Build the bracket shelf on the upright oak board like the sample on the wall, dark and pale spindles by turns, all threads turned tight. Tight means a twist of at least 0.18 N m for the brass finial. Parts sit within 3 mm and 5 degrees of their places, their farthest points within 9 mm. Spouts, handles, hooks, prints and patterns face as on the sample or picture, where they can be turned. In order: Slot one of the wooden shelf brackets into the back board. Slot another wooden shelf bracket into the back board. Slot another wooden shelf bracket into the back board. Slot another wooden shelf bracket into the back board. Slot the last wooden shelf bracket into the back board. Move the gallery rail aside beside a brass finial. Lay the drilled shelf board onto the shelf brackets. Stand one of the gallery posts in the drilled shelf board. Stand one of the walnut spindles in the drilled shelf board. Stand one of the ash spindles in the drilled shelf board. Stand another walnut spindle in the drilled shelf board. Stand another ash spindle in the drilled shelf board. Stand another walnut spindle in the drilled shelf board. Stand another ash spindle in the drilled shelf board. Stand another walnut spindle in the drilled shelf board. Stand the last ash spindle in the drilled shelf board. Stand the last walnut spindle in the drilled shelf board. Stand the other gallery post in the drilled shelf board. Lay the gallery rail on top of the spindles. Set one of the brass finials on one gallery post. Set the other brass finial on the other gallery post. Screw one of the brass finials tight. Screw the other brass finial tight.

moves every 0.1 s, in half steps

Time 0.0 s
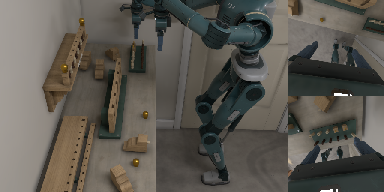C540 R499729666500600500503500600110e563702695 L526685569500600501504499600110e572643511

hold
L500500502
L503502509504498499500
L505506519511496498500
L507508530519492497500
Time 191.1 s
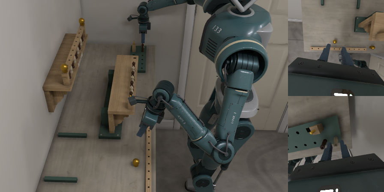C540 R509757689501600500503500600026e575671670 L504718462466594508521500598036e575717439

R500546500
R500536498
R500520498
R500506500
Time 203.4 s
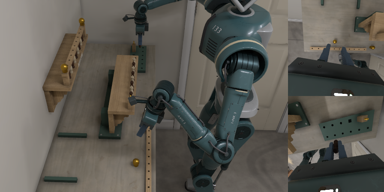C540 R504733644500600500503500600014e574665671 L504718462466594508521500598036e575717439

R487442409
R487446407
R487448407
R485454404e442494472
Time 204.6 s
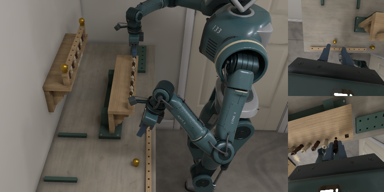C540 R497720594501600500503500600014e545668653 L504718462466594508521500598036e575717439

R500514500
hold
hold
hold
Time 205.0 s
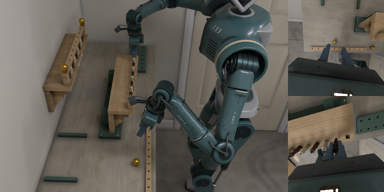C540 R497722594501600500503500600014e545669653 L504718462466594508521500598036e575717439

R500508500
R500516500
R500520500
R500520502
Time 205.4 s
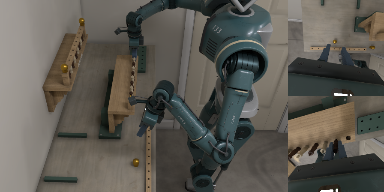C540 R497725594501600500503500600014e545670653 L504718462466594508521500598036e575717439

R500522502
R500526500
R500522500
R500514500500500500500
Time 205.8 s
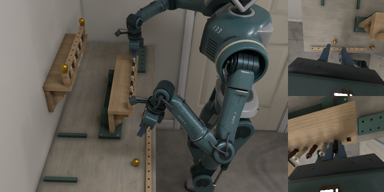C540 R497728595500600500503500600014e545671653 L504717462465594508521500598036e575717439

hold
hold
R500508500
R500502500500500500512
hold
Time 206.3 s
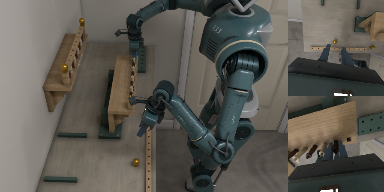C540 R497728594500600500503500600022e545671653 L504718462466594508521500598036e575717439

hold
hold
hold
hold
R500478500
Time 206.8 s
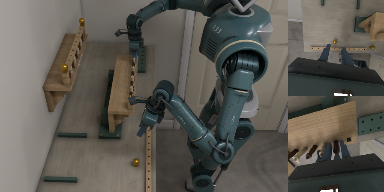C540 R497728595500600500503500600026e545671653 L504718462466594508521500598036e575717439

R500454500500500500506
R499436506
R501432520
R499446555
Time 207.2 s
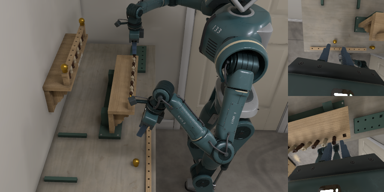C540 R497714598500600500502500600026e546667654 L504718462466594508521500598036e575717439

R498468585e544476540
R497492603e554482543
R499510605
R499524605
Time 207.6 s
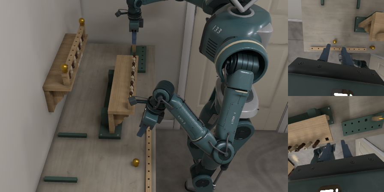C540 R497713619500600499503501600032e556663663 L504718462466594508521500598036e575717439

R497532603
R498538601
R498540601
R498542599
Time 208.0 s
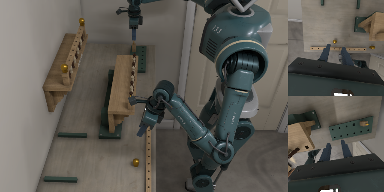C540 R496722641500600499503501600032e566664668 L504718462466594508521500598036e574717439

R498544597
R498548597
R496548597e508500503
R497550595
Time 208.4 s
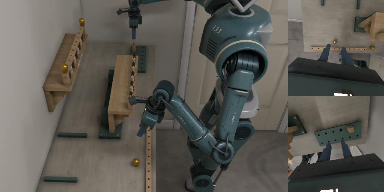C540 R495732662500600499503501600032e570666669 L504718462466594508521500598036e574717439

R497550591
R499554577
R498550561
R498546534
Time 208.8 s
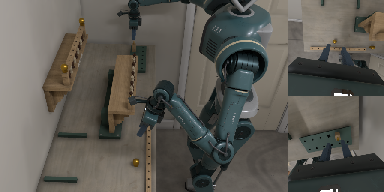C540 R495742677500600499503501600032e568669668 L504718462466594508521500598036e574717439

R500540512
R500524502
hold
hold
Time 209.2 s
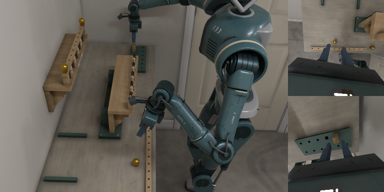C540 R495747679500600499503501600032e566671667 L504718462466594508521500598036e574717439

R500500498500500498500
hold
hold
R500518500
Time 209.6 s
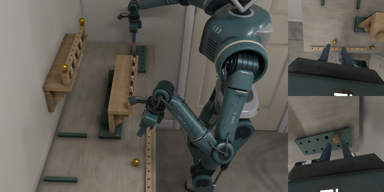C540 R495748678501600500503500600032e566671667 L504718462466594508521500598036e574717439

R500536500
R500548500
R500550500
R500546500
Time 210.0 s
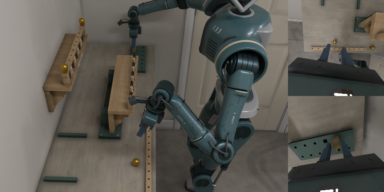C540 R495758678501600499503501600032e564675665 L504718462466594508521500598036e574717439

R500536500
R500520500
hold
hold
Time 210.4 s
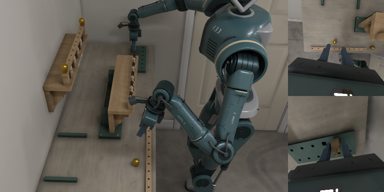C540 R495762678500600500503500600032e562677663 L504718462466594508521500598036e574717439

R500500500500502500468
R500500500
R500500500500500500500
hold
hold
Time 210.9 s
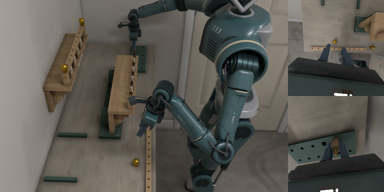C540 R495762678500600500503500600021e562677663 L504718462466594508521500598036e574717439

hold
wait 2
R500480498
R501460496
R500448476
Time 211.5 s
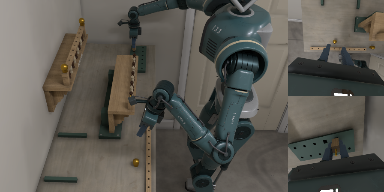C540 R495756678500600500503500600021e564676665 L504718462466594508521500598036e574717439

R502448454
R501446433
R501446419e513472510
R502446411
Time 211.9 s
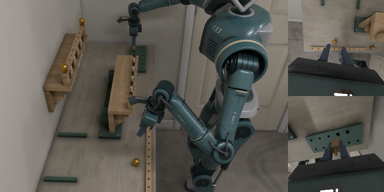C540 R495746665500600500503500600021e568670668 L504717462466594508521500598036e575717439

R503446409
R503446409
R502446411
R502448411
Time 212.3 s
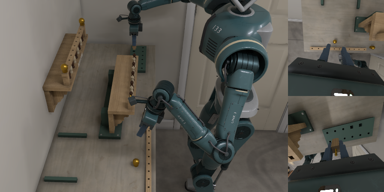C540 R496734645500600500503500600021e567667668 L504718462466594508521500598036e575717439

R501450409
R501450407
R503450407e464486484
R503452407e462488482
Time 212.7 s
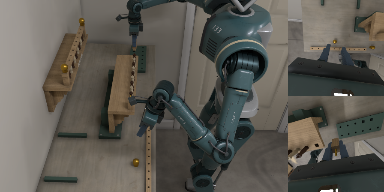C540 R497722623500600500503500600021e561666665 L504718462466594508521500598036e575717439

R503456407e456496474
R502470415e460498475
R501484431
R501506460
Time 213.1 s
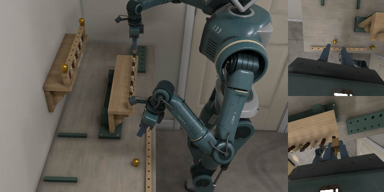C540 R498716607501600500503500600021e552665660 L504718462466594508521500598036e575717439

R499520484
R501522496
R500514500
hold
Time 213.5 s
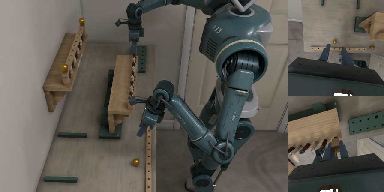C540 R497720606501600500503500600021e551667659 L504718462466594508521500598036e575717439

hold
R500500500
hold
R500502500500500502500
R502506500
R502512500
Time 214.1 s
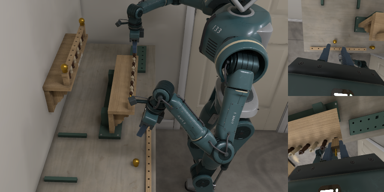C540 R498721606500600500503500600021e551667659 L504718462466594508521500598036e575717439

R500516500
R500516500
R500520500
R500522500
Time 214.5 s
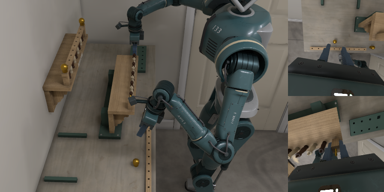C540 R498724606500600500503500600021e552668659 L504717462466594508521500598036e575717439

R500524500
R500528500
R500526500
R500518500500500500500
hold
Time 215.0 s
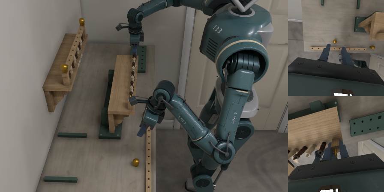C540 R498726606500600500503500600021e552669659 L504717462465594508521500598036e575717439

hold
R500510500
R500504500500500500511
R500502500
hold
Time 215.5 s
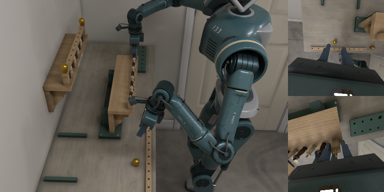C540 R497726606500600500503500600032e552669659 L504718462466594508521500598036e575717439

hold
hold
hold
R500478500 L502506500498508498496e506494489
R500454500500500502500 L504514503496516497500e512486478
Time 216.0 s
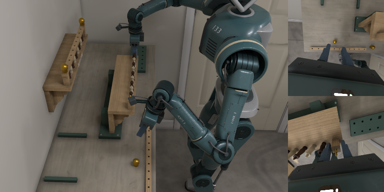C540 R498726606500600500503500600032e552669659 L504718462466594508521500598036e575717438

R500438498499498506500 L506522503497524495500e518480466
R499434494498496512500 L508528503495530495500e521472461
R497440491498492522500 L509530506495532495500e521468459
R498448489497488532500 L509530506495534495500e519464461
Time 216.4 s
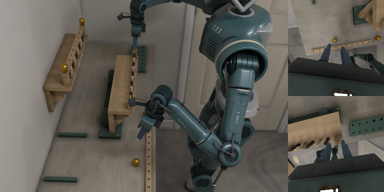C540 R497711605490599499500501600032e554664661 L505723463471595511542502591032e579711430

R498452488498488536500 L509530506497534495500e514466464
R498452488498488534500 L509530506497534495500e510476475
R498454488498488534500 L508532503497534495500
R500456490499490532500 L507530505497536495500
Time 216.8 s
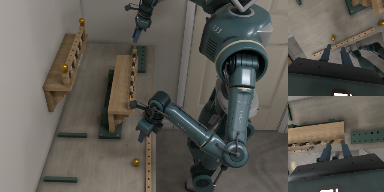C540 R497701602465593495490502599032e560661665 L507730464478596515564503577032e581706424

R499466492500492526500 L509530506499536496500
R499476494501494516500 L509530506498534498500
R499488496501498508500 L508532503498534498500
L508530503498534498500
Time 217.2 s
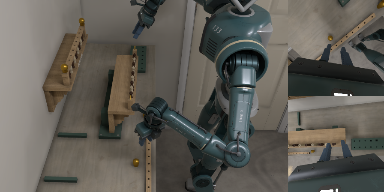C540 R497695600452588493486500599032e563661667 L509737465485597518582502557032e582704423

L507530505500534498500
L507530505500536498500
L507530505502536498500
L509528506502534498500
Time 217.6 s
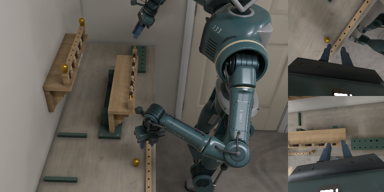C540 R497695600452587493486500599032e563661667 L511743466491597522594501533032e582704422

L509530506502534498500
L507530505502534500500
L507532505502534500500
L507536505504530501500
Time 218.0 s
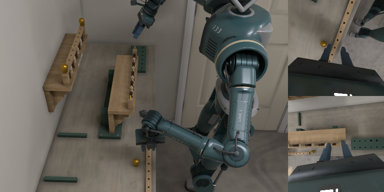C540 R497695600452588493486500599032e563661667 L512750467497597525600500508032e582703422

L505536507504522499500
L505532509502512498500e502516512
L501520506500504500500
hold
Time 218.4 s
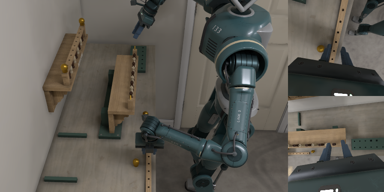C540 R497695600452588493486500599032e563661667 L513756469501596527600500497032e582706424

L500500500
hold
L500502500
L499516504
L501532508
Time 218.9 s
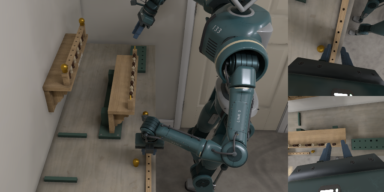C540 R497695600452588493486500599032e563661667 L513758469501596527600500498032e582706425

L500544512
L500550512
L500544512
L501532508
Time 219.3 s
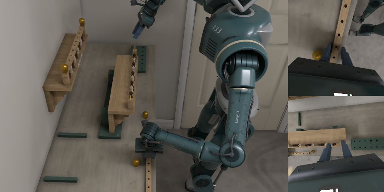C540 R497695600452588493486500599032e563661667 L513768472501596527600500498032e582710428

L499518504
hold
hold
L500500500500500500468
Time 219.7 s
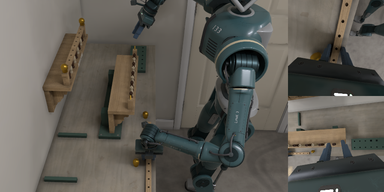C540 R497695600452588493486500599032e563661667 L513770472501596527600500498032e582711429

hold
hold
hold
hold
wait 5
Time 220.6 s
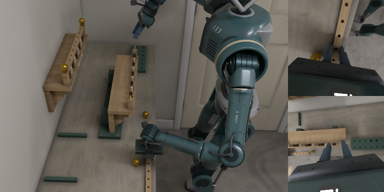C540 R497695600452588493486500599032e563661667 L513770472501596527600500498021e582711429

R502488511499500504500 L500480498
R506474525498500510500 L500458498
R511456542497500516500 L498438510
R514446551496500522500 L497428528
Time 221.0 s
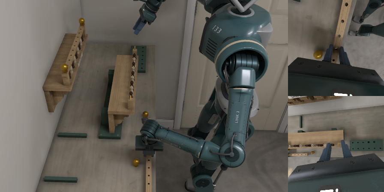C540 R498690605446584492486500599032e570659670 L513762473500596527600500498021e581709427

R513442555498500522500 L496420546
R514444553499500520500 L496414558
R510456540497500516500 L495414566500500500500e451512528
R506472525498500512500 L495416570e439502526
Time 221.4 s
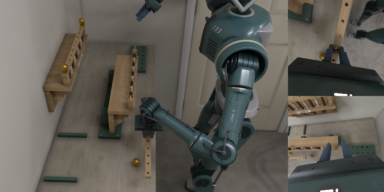C540 R501679616434575491486500599032e587656674 L512744484500596526600500498021e573709430

R502488512 L492418572e425480514
L490420573e416462508
R500500500 L491426578e412456516
R500500500 L491430582e411452524
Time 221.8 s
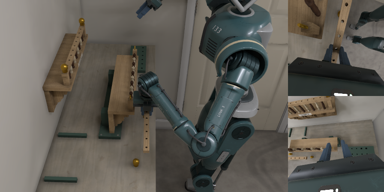C540 R501677618433573490486500599032e590655675 L511727500501597526600500497021e555703433

L488432585e409448534
L486436587e412444542
L485442591e417438549
L484450595e425446561
